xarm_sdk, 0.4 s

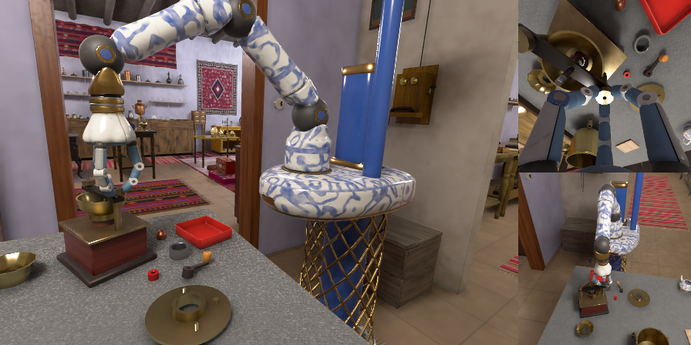R 601 27 977, -1 2 -100, -51 86 2, 20, tips 0 -17 145, 15 9 146, -16 9 146. Base. Camera 641 644 1140, -52 -83 -22, -85 53 4
arm.set_servo_cartesian([601.5, 27.4, 977.5, 178.8, -0.1, -149.6])
arm.set_gripper_position(118)
arm.move_thumb(0.0, -17.5, 145.3)
arm.move_index(15.3, 9.1, 146.3)
arm.move_middle(-16.1, 9.0, 146.2)
base.move(0.0, 0.0, 0.0)

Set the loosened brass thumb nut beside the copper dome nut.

arm.set_servo_cartesian([602.1, 26.5, 981.4, 179.2, 0.8, -97.6])
arm.set_gripper_position(30)
arm.move_thumb(0.0, -4.4, 138.7)
arm.move_index(-3.6, -1.8, 134.8)
arm.move_middle(3.8, -1.6, 134.9)
base.move(0.0, 0.3, 0.0)
